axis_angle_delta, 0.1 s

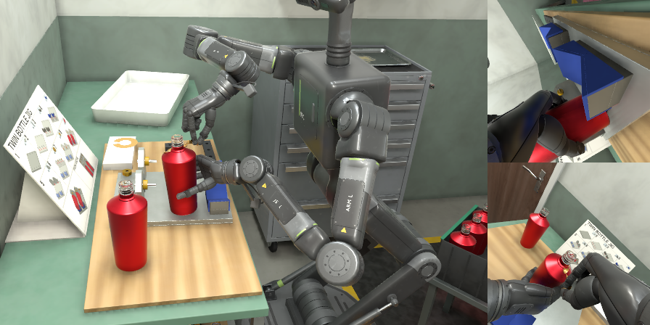R 407 39 217, 15 3 -99, 97 20 15, 0, tips 14 34 124, 17 47 124, 6 44 69, -10 41 61, -21 40 55. L 454 75 100, 94 7 -33, -6 100 5, 69, tips 17 -4 125, 22 -90 128, 5 -86 126, -13 -90 121, -28 -102 103. Base. Camera 554 1194 762, -21 -86 -46, -98 21 5

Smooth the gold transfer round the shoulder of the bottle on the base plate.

right position: -0.4 0.1 0.0; rotation: -0.03 0.14 -0.99 4.0; thumb: 0.1 0.4 -0.2; index: 0.0 -0.3 -0.1; middle: 0.0 0.0 0.0; ring: 0.0 0.0 0.1; little: 0.0 0.0 0.0
left position: 0.0 -0.1 0.1; rotation: -0.02 0.10 -0.99 5.5; gripper: 5.5; thumb: -0.2 -5.0 -0.9; index: -0.1 2.2 0.0; middle: 0.0 2.2 -0.5; ring: 0.0 0.0 0.0; little: 0.0 0.2 0.1
base: 0.0 0.0 0.0
